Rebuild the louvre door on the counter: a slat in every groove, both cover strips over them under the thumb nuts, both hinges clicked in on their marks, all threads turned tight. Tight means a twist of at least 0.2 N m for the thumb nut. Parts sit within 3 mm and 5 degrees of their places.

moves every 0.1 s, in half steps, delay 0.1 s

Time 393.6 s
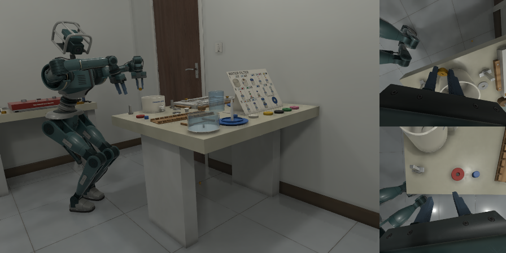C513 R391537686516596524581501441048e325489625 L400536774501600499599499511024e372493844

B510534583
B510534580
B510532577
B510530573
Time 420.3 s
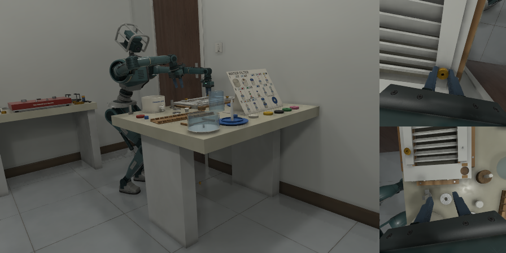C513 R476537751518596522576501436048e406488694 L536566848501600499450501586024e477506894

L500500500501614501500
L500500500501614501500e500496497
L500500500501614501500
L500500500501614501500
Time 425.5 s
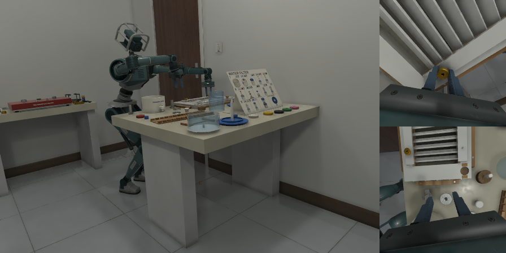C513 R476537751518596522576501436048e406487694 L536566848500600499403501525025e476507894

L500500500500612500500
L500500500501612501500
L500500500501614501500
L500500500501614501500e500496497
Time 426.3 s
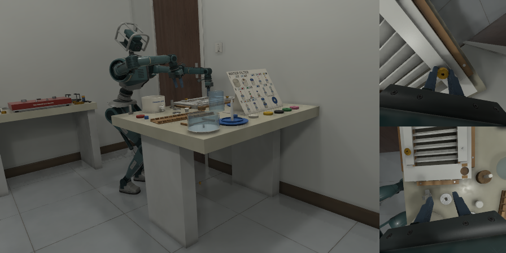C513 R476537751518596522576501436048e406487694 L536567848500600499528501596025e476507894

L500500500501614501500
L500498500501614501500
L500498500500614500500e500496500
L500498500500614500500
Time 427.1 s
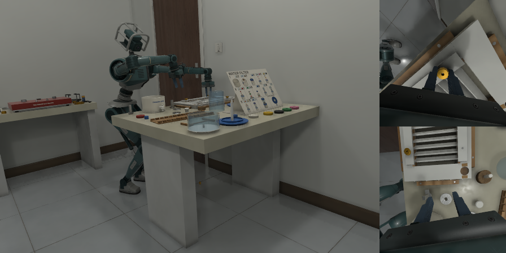C513 R476537751518596522576501436048e406487694 L536567848500600499594499466025e476506894

L500498500500614500500
L500498500500614500500
L500498500500614500500
L500498500501608499500e503496497
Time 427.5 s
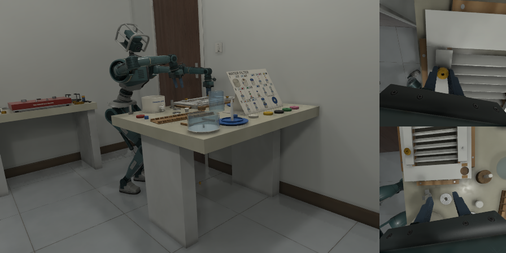C513 R476537751518596522576501436048e406488694 L536567848500600499541499409025e477506894

L500498500501578499500
L500498500501548499500
L500498500500530500500
L500498500501526501500
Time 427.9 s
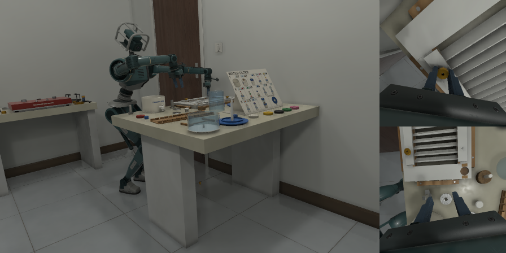C513 R476537751518596522576501436048e406487694 L536567848501600499484499401025e476506894

L500498500501526501500
L500498500500520500510
L500498500501484499508
L500498500501444499500e501496499
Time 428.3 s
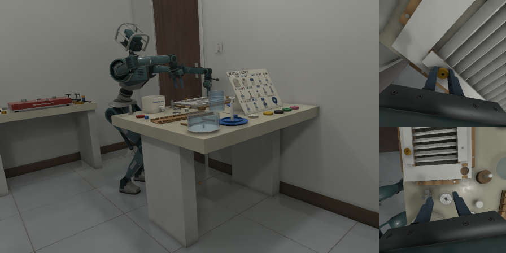C513 R476537751518596522576501436048e406487694 L536567848500600499467499406025e476506894

L500502500500412500500
L500502500500394500500
L499502501500388500500e501500499
L500500500499386499500
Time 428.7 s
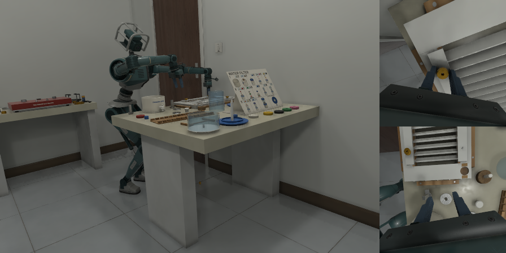C513 R476537751518596522576501436048e406487694 L536566848500600500521499402033e477506894

L501500501499386499500
L500500500500388500500e501500499
L500500500500388500500
L499498499500388500500
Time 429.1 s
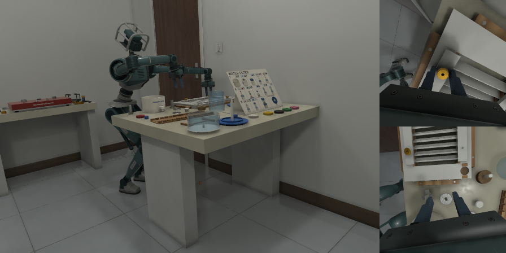C513 R476537751518596522576501436048e406487694 L537567848501600499586499449033e476506894

L500500500500386500500e501498499
L500500500500386500500
L500500500499386499500
L500500500499386499500
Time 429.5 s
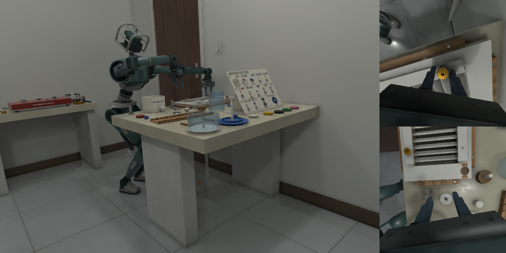C513 R476537751518596522576501436048e406488694 L536566848500600500596500527033e477506894

L500500500500386500500e500500497
L500500500500388500500
L500500500500388500500
L500502500500388500500e501498499
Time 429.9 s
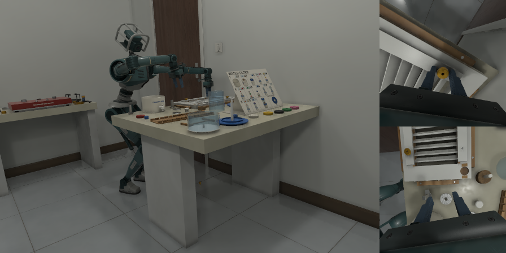C513 R476537751518596522576501436048e406487694 L536566848501600500546500589033e477506894

L500500500499386499500
L500498500499386499500
L500500500499386499500
L500500500500386500500e500502497
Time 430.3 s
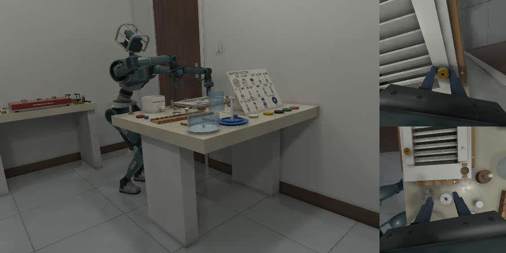C513 R476537751518596522576501436048e406488694 L536566848501600499468501595033e476506894

L500500500500388500500
L500500500500390500500e501494499
L500502500500400500500
L501498499499418499500
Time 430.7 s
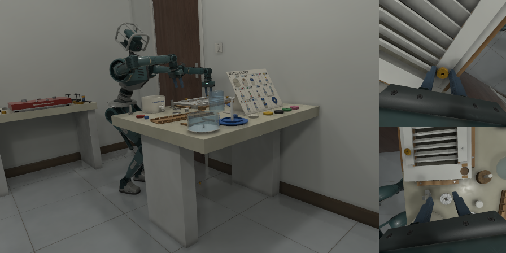C513 R476537751518596522576501436048e406488694 L536567848500600500406500533033e477506894

L500500500499452499500
L500500500500482500500
hold
L500500500
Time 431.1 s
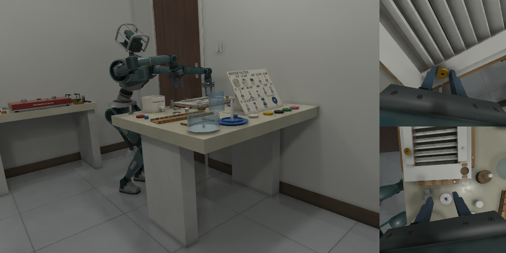C513 R476537751518596522576501436048e406488694 L536566848501600499400501504033e476507894

hold
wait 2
L499502501
hold
hold
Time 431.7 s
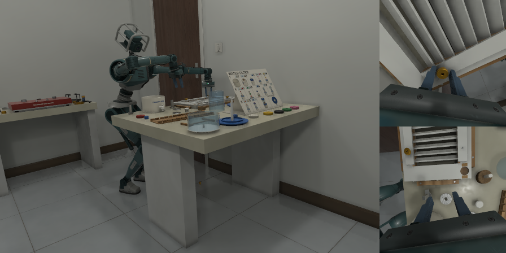C513 R476537751518596522576501436048e406488694 L536567848500600499400500504033e476507894

hold
L500500500500530500467
L500500500500564500500
L500500500500592500500
L499500499501604501500e499496499
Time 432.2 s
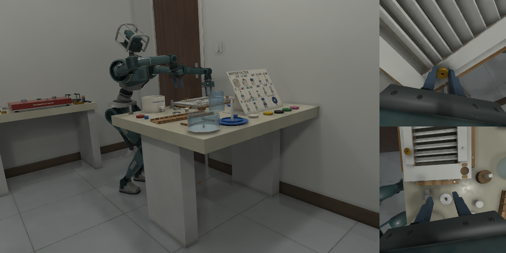C513 R476537751518596522576501436048e406488694 L536567848501600499403501526026e476507894

L499500499501612501500
L497500500501612501500
L497500500501612501500
L497500500501612501500e501494501
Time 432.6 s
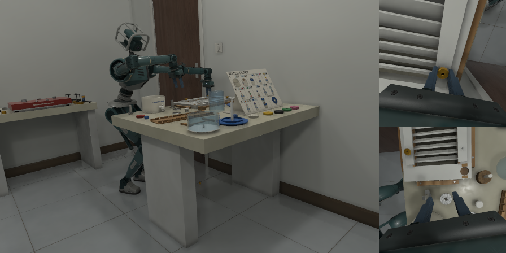C513 R476537751518596522576501436048e406487694 L537567848501600499449501586025e476507894

L499500501501612501500
L499500501501614501500
L499500501501614501500
L499500501503612500500e500492500
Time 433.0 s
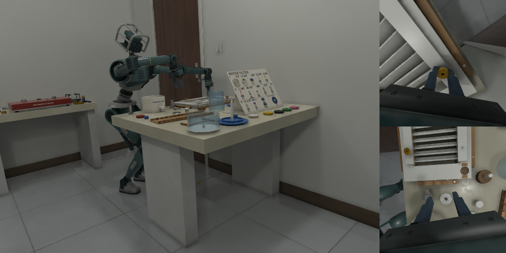C513 R476537751518596522576501436048e406488694 L537567848501600499527501596025e476507894

L499500501503612500500
L499500501503608500500
L499500501503584500500
L499500501501556499500
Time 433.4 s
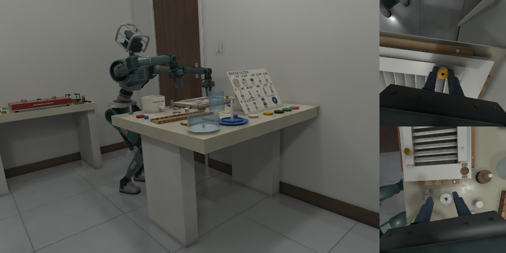C513 R476537751518596522576501436048e406488694 L536567848500600499587500549025e477506894

L499500501501542499500
L499500501501538499500
L499500501501538499500
L499500501501540499500
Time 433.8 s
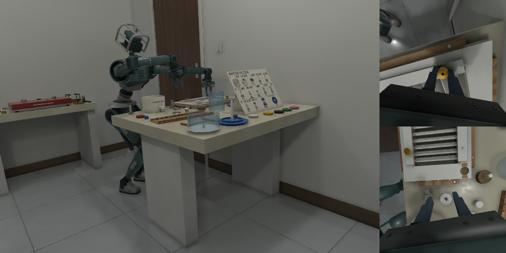C513 R476537751518596522576501436048e406488694 L536567848500600499599500515025e477506894

L499500501501554499500e499494501
L499500501501564499500
L499500501501552499500
R500500500 L500500500500498500500
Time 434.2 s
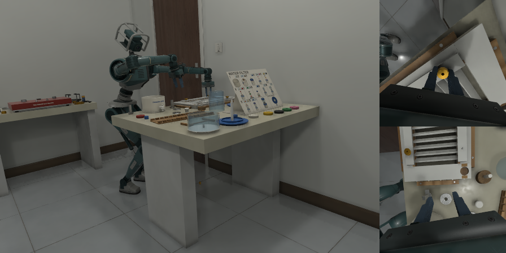C513 R476537751518596522576501436048e406487694 L536567848501600499598499479025e476506894

hold
hold
hold
hold
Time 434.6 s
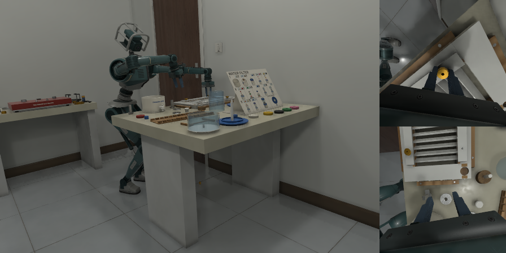C513 R476537751518596522576501436048e406487694 L536567848501600499598499479025e476506894

L500500500500514500500
L500500500500528500500
L500500500500526500500
hold
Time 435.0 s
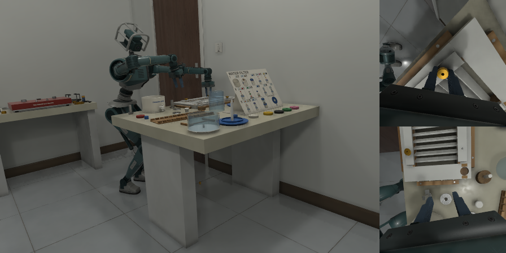C513 R476537751518596522576501436048e406487694 L536567848501600499595499468025e476506894

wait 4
L501498499
hold
hold
L501498499500516500500
L501498499500530500500
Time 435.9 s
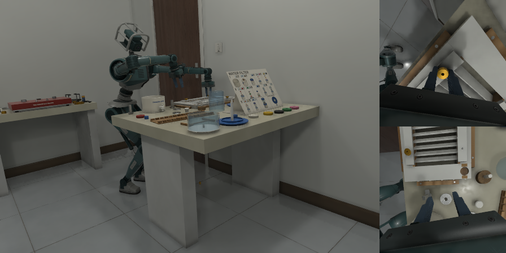C513 R476537751518596522576501436048e406487694 L536567848501600499594499465025e476506894

L501498499500526500500
hold
hold
L501498499499520499500
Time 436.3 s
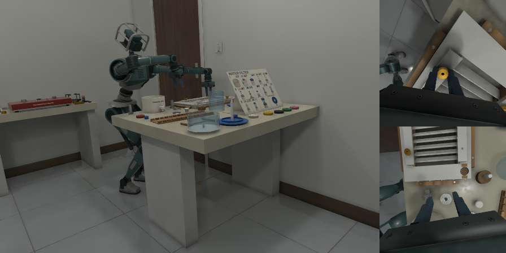C513 R476537751518596522576501436048e406487694 L536567848500600499588499453024e476506894

L501498499499532499500
L501498499500526500500
hold
hold
